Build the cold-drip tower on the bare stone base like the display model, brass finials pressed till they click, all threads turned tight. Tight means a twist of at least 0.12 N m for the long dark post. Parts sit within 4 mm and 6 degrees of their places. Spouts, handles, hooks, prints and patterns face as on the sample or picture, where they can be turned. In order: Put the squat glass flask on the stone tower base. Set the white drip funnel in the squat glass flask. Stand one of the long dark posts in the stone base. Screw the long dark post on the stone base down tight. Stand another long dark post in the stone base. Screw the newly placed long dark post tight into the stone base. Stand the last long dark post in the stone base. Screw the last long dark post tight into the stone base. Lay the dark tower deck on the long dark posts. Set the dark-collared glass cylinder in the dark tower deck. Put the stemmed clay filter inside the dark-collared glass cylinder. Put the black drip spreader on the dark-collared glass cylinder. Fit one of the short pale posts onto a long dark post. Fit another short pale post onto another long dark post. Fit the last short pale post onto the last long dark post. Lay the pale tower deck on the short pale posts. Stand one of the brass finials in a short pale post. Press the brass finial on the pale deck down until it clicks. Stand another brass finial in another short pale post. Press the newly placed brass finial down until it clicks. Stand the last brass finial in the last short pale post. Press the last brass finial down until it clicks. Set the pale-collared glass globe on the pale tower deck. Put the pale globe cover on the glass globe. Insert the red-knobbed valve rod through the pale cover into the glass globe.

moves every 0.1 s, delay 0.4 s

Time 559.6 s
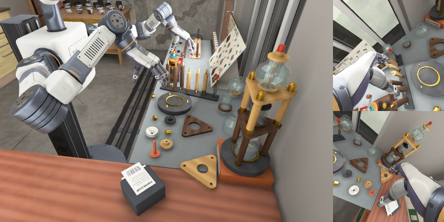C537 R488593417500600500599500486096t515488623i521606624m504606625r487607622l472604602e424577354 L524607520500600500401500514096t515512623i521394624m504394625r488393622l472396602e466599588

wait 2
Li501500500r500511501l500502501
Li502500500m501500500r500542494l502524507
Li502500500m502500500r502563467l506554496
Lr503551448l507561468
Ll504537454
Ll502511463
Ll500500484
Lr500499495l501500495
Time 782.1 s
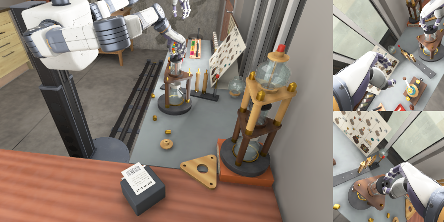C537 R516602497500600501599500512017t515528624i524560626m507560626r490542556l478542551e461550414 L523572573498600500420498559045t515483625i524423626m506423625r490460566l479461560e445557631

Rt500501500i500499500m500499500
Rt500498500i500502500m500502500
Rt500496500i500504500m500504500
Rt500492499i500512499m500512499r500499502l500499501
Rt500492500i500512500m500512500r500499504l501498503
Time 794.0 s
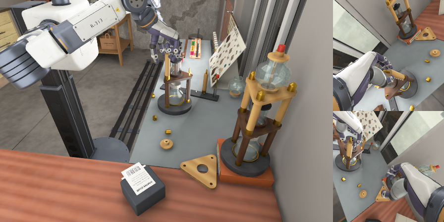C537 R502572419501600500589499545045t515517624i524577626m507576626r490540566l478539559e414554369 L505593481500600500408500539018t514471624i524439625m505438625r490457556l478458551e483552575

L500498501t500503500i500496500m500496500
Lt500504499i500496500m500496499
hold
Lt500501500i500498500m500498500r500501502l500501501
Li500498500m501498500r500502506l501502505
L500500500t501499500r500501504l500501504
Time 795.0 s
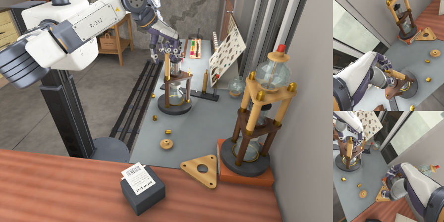C537 R502572419501600500589499545045t515517624i524577626m507576626r490540566l478539559e414554369 L505593482500600500408500539028t514476624i524433625m506432625r490459559l478460554e483552575

L499493500r500500502
Ll500500502
Ll500500502
Lt500496500i500504500m500506499
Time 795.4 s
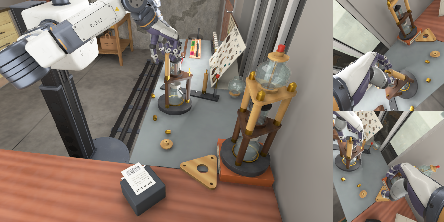C537 R502572419501600500589499545045t515517624i524577626m507576626r490540566l478539559e414554369 L504590482500600499408501539028t515475624i524432625m506431626r490460565l478460557e482551575

hold
Lt500496500i500504500m500505500
Lt500497500i500504500m500504500
Lt500497500i500504500m500504500
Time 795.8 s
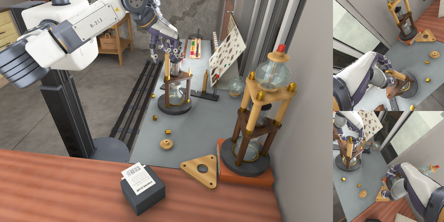C537 R502572419501600500589499545045t515517624i524577626m507576626r490540566l478539559e414554369 L504589482500600499408501539027t515474624i524433625m506432625r490460566l478460559e482550575

Lt500497500i500504500m500505500
Lt500497500i500504500m500504500
Lt500496500i500504500m500503500
hold
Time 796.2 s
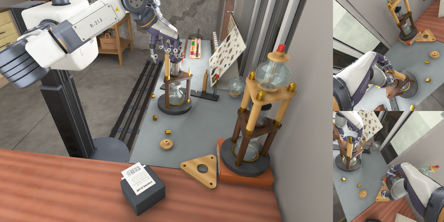C537 R501572419501600500589499545045t515517624i524577626m507576626r490540566l478539559e414554369 L504589482500600499408501539016t515470624i524438625m506439625r490460566l478460559e482550575

Lt500499500i500501500
Lt500495498i499503499m500503499r500500499l501500499
Lt500499500i500499500m500499500r500499500l500501500
Lt500495499i499502499m500502499r500500499
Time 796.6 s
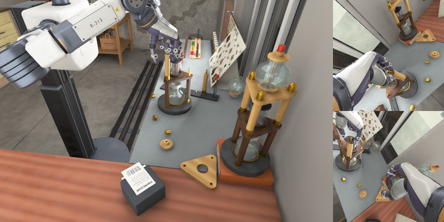C537 R501572419501600500589499545045t515517624i524577626m507576626r490540566l478539559e414554369 L504589482500600499408501539006t515464624i524444625m506444625r490460566l479460559e482550575

Lt501490497i499505499m500504498r500500497l500500498
Lt501486495i499507498m500507497
Li499506498r500500497l501499497
L501501500t501488496i499507498m499506498r500500497l501499498
L501505500l501499498
L501510500t501489496i499506498r500500497l500500498
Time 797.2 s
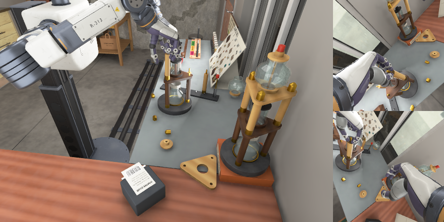C537 R501572419501600500589499545045t515517624i524577626m507576626r490540566l478539559e414554369 L504589482500600499408501539000t516460623i523446625m506446624r490460564l478461558e482551575

L501515500t500493497i499505498r500500497l500500498
L501519500t500498500i499502499m501501500l500500498
L501520500t500501501i499501500m501499501r500499498l500499498
L501521501t500503501i500499500
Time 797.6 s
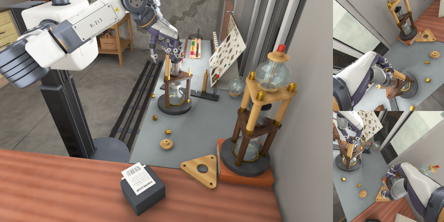C537 R501572419501600500589499545045t515517624i524577626m507576626r490540566l478539559e414554369 L505590481501600499408501539000t516455622i523448625m505449623r490460560l479460555e482551575

L502522501t500504502i500499501m500498501r499498500l500499500
L503520502t500505502r499499501l500500502
L502515502t500504502r500500502
L501510502r500500502l501501502
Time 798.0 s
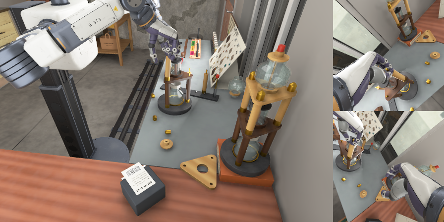C537 R500571419501600500589499545045t515517624i524577626m507576626r490540566l478539559e414554369 L504591481502600497408503539000t515456622i523448624m506449623r490459558l479459552e483553575

L501504501t500505502i500498501r500500502
L500500501i500497501m501497502r500500502l501501502
Li500496501m501495502e499494500
Lt500503501i500495501m501494502r500500502l500500502
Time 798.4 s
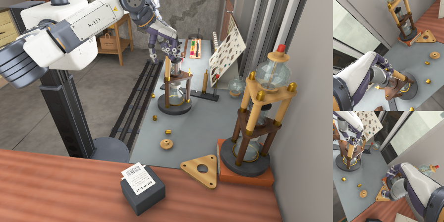C537 R501572419501600500589499545045t515517624i524577626m507576626r490540566l478539559e414554369 L504591481502600498408502539000t515456622i523449624m506449623r490459560l478459554e483553576

Li500496501r500500502l500500502
Li500497500m500495501r500500502
L501501500r500500502l500500502
Lr500500502
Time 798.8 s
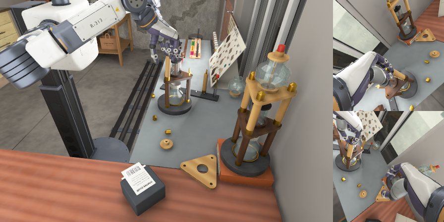C537 R501572419501600500589499545045t515517624i524577626m507576626r490540566l478539559e414554369 L504591482500600499408501539001t515461624i524445625m506446625r490459562l479460556e482551575

hold
R500500500 L500500500m501498501r500501501l500501501
L499499500i499501500r500501501
L498497501
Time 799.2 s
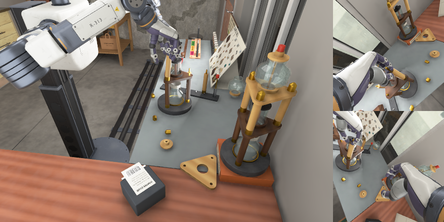C537 R501572419501600500589499545045t515517624i524577626m507576626r490540566l478539559e414554369 L504591482500600499408501539005t515463624i524442625m506443625r490459565l478460559e482551575

L497492501i499502500
L497486501i499503500m501500501
L497482501i499504499m500501500
L498481500
L499485500m500502499
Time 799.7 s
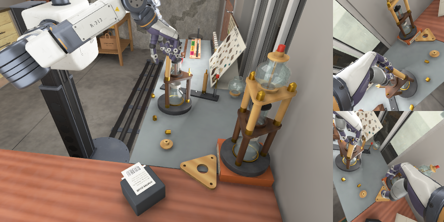C537 R502572419500600500589499545045t515517624i524577626m507576626r490540566l478539559e414554369 L503590482500600499408500539007t515463624i524441626m507441626r490460566l478461560e482550576

Li501500500
Li501499500
hold
hold
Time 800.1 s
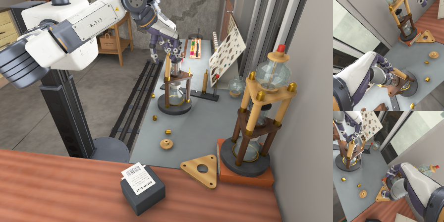C537 R501571419501600500589499545045t515517624i524577626m507576626r490540566l478539559e414554369 L503583482500600499408501539004t515463624i523445625m507442626r490460566l478461560e482547575

L504500498t500507500i500492501m499493500
L507501496501500500500t500516500i500483501m499484500
L510501495i500485500
L509501495m500491500
L506502497
